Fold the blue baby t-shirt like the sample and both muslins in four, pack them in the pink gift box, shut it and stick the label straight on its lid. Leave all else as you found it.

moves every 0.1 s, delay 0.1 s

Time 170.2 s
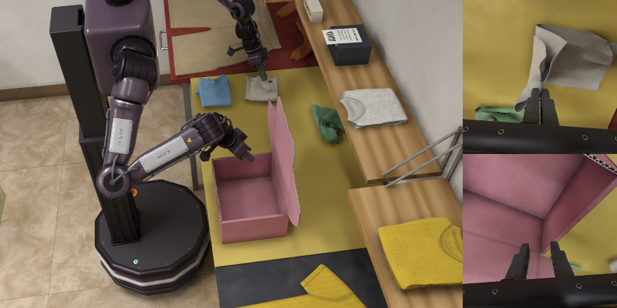C549 R512812516548585521441513580031e419775462 L529828631534592481509517598002e451738689

hold
hold
hold
hold
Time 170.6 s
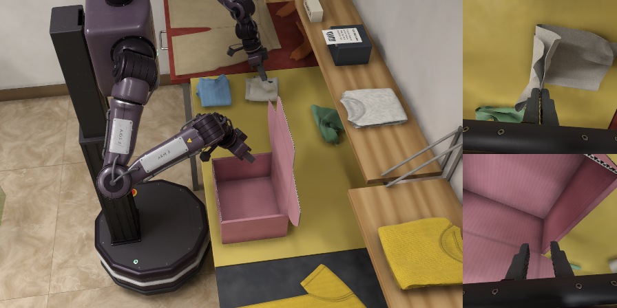C549 R512812516548585521441513580031e419775462 L529828631534592481509517598002e451738689

L499500499
hold
hold
hold
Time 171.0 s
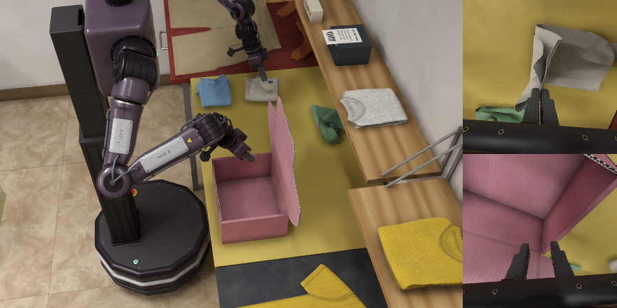C549 R512812516548585521441513580031e419775462 L529829631534592481509517598002e452738689

hold
hold
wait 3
L500502514495501499500e490497507
L501504528491502498500
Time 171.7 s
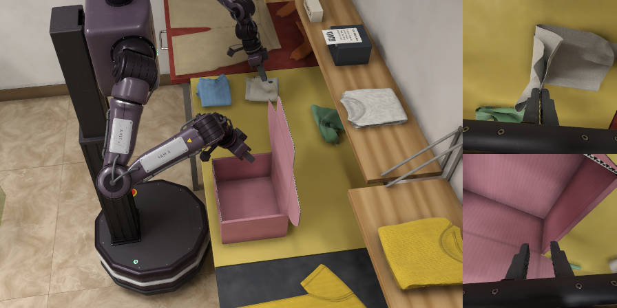C549 R512812516548585521441513580031e419775462 L529829631534592480509518598002e452738689

L501506533489502497500
L500509531489502497500
L500511529489502497500
L501513526490502497500
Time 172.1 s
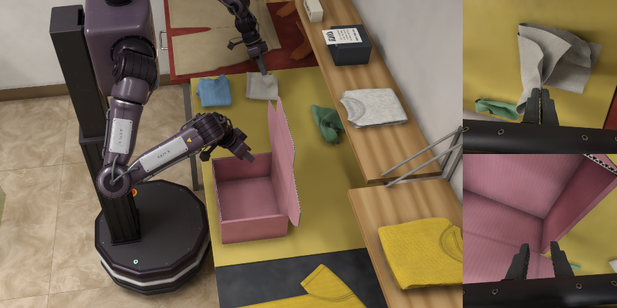C549 R512812516548585521441513580031e419775462 L530832645536586465513533594002e442738694

L501515522490501498500
L501515519490501498500
L500514514492501498500
L499513509494501498500
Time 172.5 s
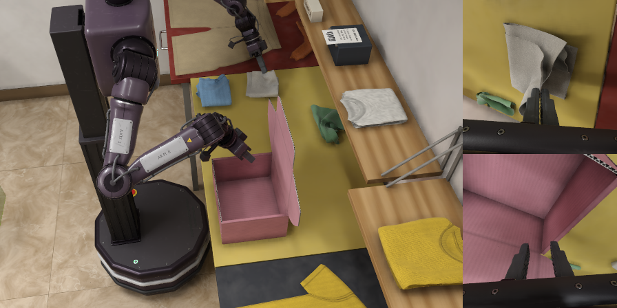C549 R512812516548585521441513580031e419775462 L530839655538579452516546587002e440742694

L499512506495501498500
L500512505496500499500
L499511504496500499500
L499509502496501498500
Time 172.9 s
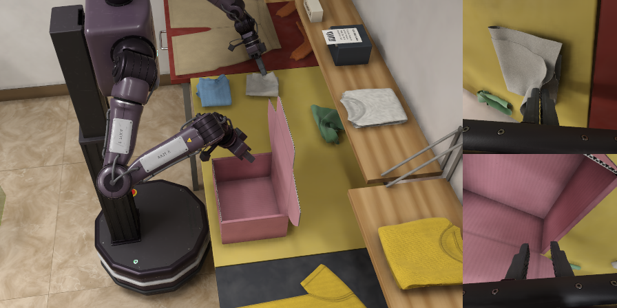C549 R512812516548585521441513580031e419775462 L531845657539574446518552584002e441746693

L499505501497500499500
hold
L499499499500500500500
hold
L499499499500500500507
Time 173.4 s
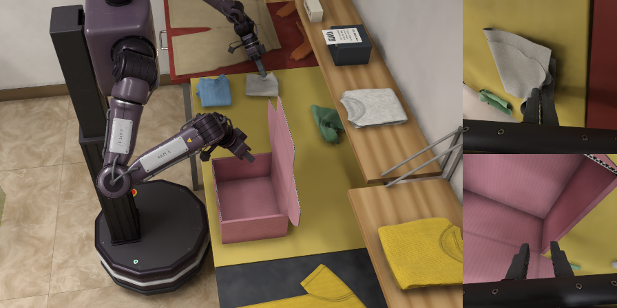C549 R512812516548585521441513580031e419775462 L531847658540572443519555582002e441749692

hold
L499499500
hold
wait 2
L500499500500500500497
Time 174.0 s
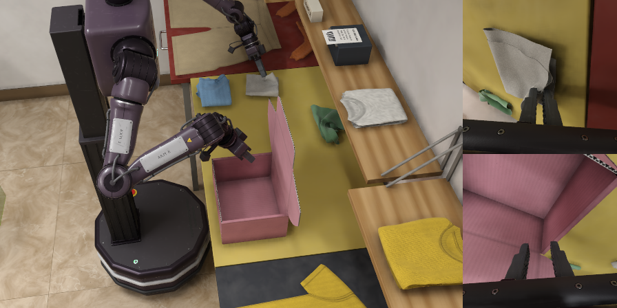C549 R512812516548585521441513580031e419775462 L530847658540572443519555582008e441749692

hold
L499499499
hold
L499499500500500500506
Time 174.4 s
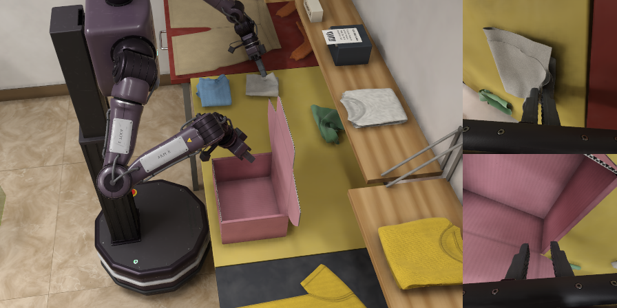C549 R512812516548585521441513580031e419775462 L531847658540572443519555582003e441749692

hold
hold
hold
L499499499500500500508
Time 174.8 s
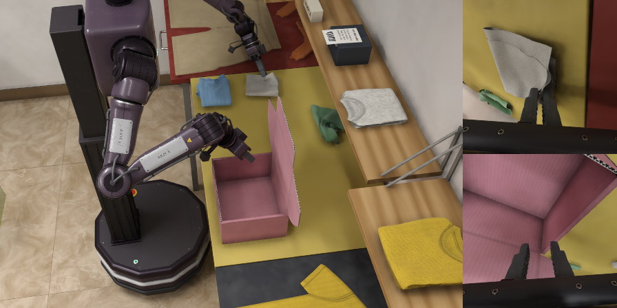C549 R512812516548585521441513580031e419775462 L531847658540572443519555582007e441749692

hold
L499498500500500500507
L499497501
L498496501
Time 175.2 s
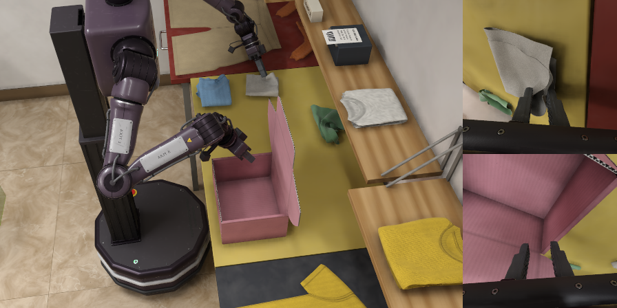C549 R512812516548585521441513580031e419775462 L531847658539572443519555581022e441749692

L497495503502500500500
L495492506504500500503
L492489508504499500500
L490487509504499500500e491487508
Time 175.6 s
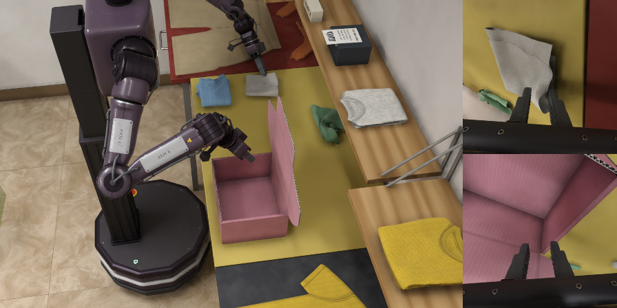C549 R512812516548585521441513580031e419775462 L530845660539573445519552583025e440747693

L491486509504499500500
L493485506504499500500
L495483499507499499500
L496482492510499499504
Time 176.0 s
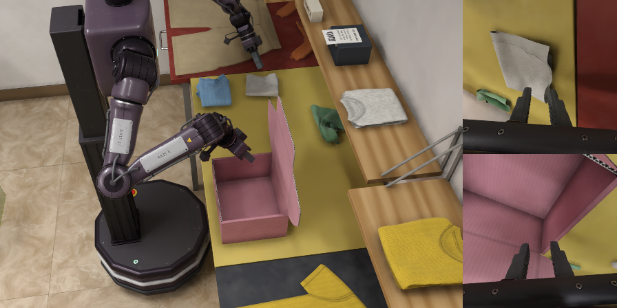C549 R512812516548585521441513580031e420775462 L526839663540577450517547586025e435741697

L498481486511499499500
L499481482511498498505
L501482479511498498500
L502484478511498498500
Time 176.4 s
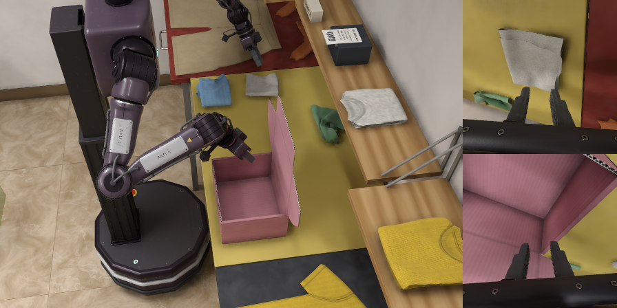C549 R512812516548585521441513580031e420775462 L526831658543583464516533593030e431737699

L504487477508499498500
L505490476506501499500
L507491475505501499500e520499493
L509491473505501499503e522499492
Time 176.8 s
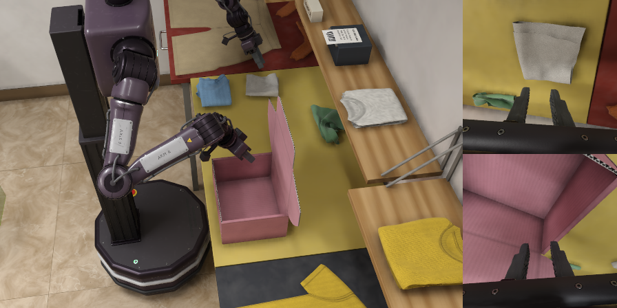C549 R512812516548585521441513580031e420775462 L527825648546585475516520597030e434736698

L512492472505501499500e526501489
L514492469505501499500e530501486
L517493468505501499500e532502483
L519494467505501499500e534501480
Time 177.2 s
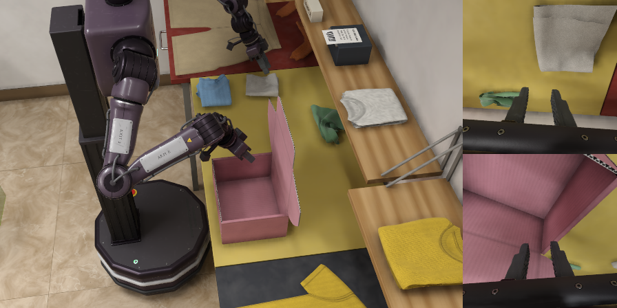C549 R512812516548585521441513580031e419775462 L533822636547586481517512598033e445736693

L520495465505501499500
L522496463505501499500
L524496461505501498500
L523497463505501498503
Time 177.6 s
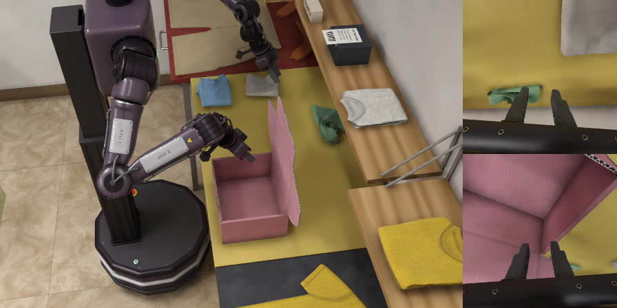C549 R512812516548585521441513580031e419775462 L542820621548587487519505598033e460737683

L514498477
hold
hold
L498499502
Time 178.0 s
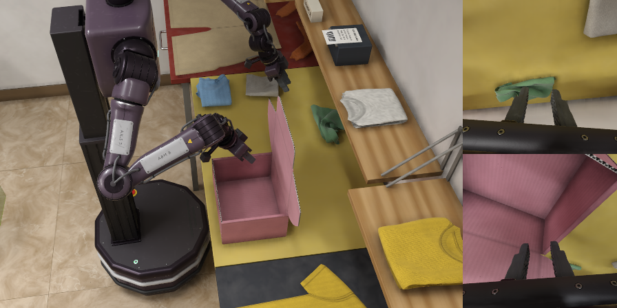C549 R512812516548585521441513580031e419775462 L549820610549587491520500598033e469738673

hold
hold
hold
hold
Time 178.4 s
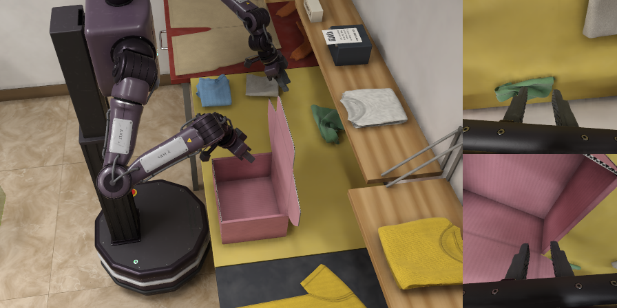C549 R512812516548585521441513580031e419775462 L549820610549587490520500598036e469738673

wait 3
L499499501
L499499502
hold
hold
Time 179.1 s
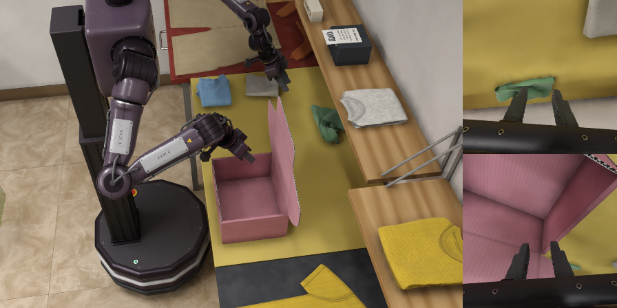C549 R512812516548585521441513580031e419775462 L549820610549587490520500598036e469738673

hold
L499499501
L499499502 B500500499
L498499504500499500500 B500500497
L497499505e500496501 B500500495
L496499507500498500500 B501500493
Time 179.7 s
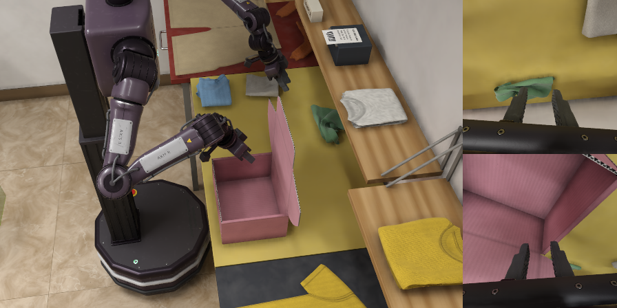C549 R512812516548585521442513580031e419775462 L549819611549587490520500598036e469738674

L496499508 B501500492
L495500510500498500500 B500500490
L495500512500498500500 B500500489
L494499513500498500500 B501500487
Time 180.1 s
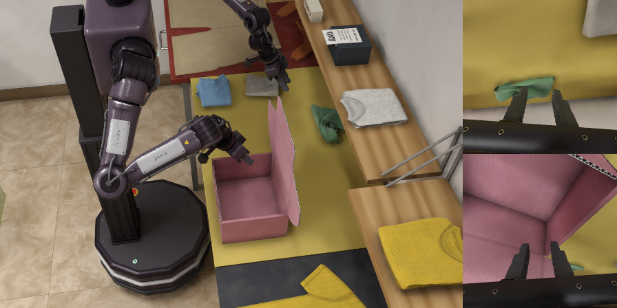C549 R511812513549585520444513582031e417775462 L549820611549587491519500598036e470737674

L494499514500497500500 B501501486
L494499516500496500500 B501501485
L493499517500497500500 B501500484
L492500518500497500500 B501500482
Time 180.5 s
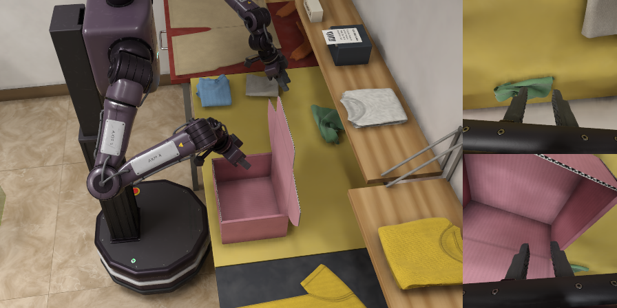C549 R508812509549585518447513584031e412775462 L549819611549587491519500598036e472737675

L492500518500496500500 B501500481
L491499519500496500500 B501500480
L492499521500496500500e490497511 B501500480
L491499521500496500500e490495511 B501501479
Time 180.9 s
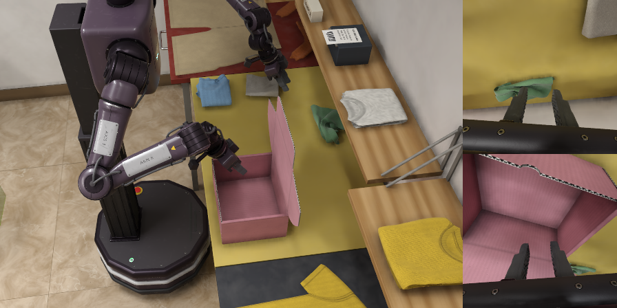C549 R505812503550585515452513587031e407775461 L549819611549587490519500598036e474737677

L491499522500495500500 B501501478
L491500523500495500500 B502500477
L490500523500495500500 B502500477
L491499523500495500500 B501501476
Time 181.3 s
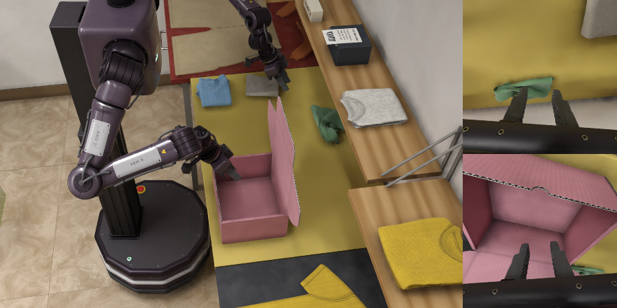C549 R501812497551585511458513590031e400775462 L549819611549587491519500598036e476735678

L491499524500496500500 B501501476
L490499524500495499500 B502500476
L489500524500495500500 B502500476
L490500524500495500500 B501500475
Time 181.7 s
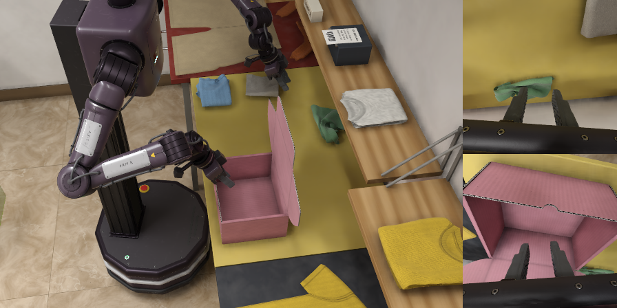C549 R496812490552585508465513593031e393775463 L549819611549587491519500598036e478735680

L491500523500495500500 B501500476
L490499523500495500500e487495511 B501501476
L491499523500496500500e487494511 B501501477
L491499523500496500500 B501500477
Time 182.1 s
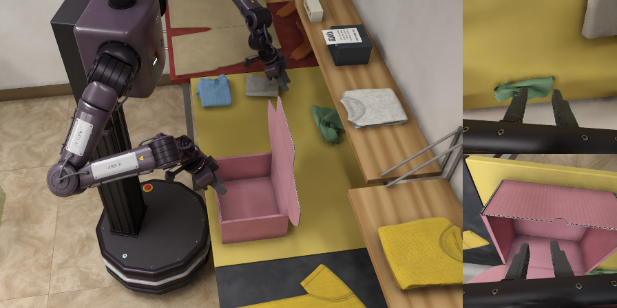C549 R491812484552585504472513595031e385775464 L549819611549587491519500598036e480734680

L491500522500495500500 B502500478
L491499520500495500500 B502501478
L492499520500496500500 B501501479
L492500520500496500500 B501500480
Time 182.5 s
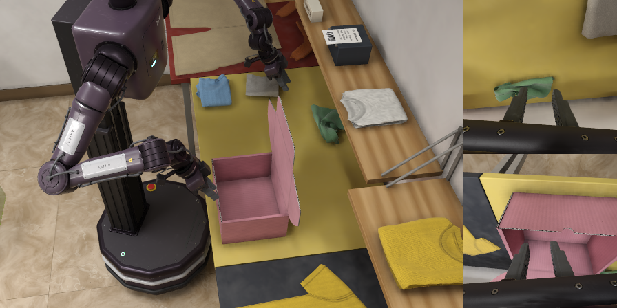C549 R485812478553585500478513597031e379775466 L549819611549587490519500598036e482732681

L492500520500496500500 B501500481
L492499517500497500500 B501500482
L493499515500497500500 B501500483
L494500515500497500500 B501500485
